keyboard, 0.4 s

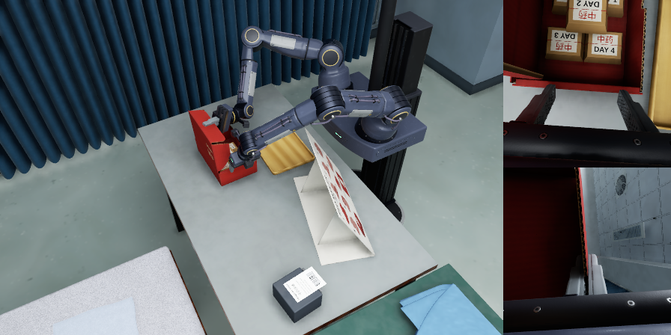R -244 1125 1330, -63 -29 -72, 28 -95 14, 2. L -112 1266 1240, -20 90 39, 89 0 45, 80. Base. Camera 2132, -4 72 69, 100 6 0

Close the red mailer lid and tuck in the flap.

R> d12 r15 w7 i12 l22 x2 L> d1
